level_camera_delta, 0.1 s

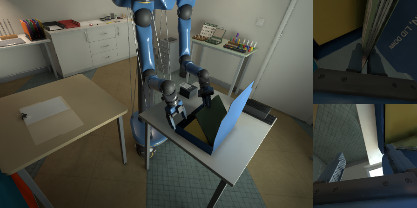R 156 651 702, 36 92 -12, 69 -18 70, 90. L 362 662 866, 8 62 -78, 53 -69 -49, 16. Base. Camera 856, 3 60 80, 100 -5 0

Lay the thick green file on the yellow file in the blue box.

R501500499 L490513509494500494484 B500500500
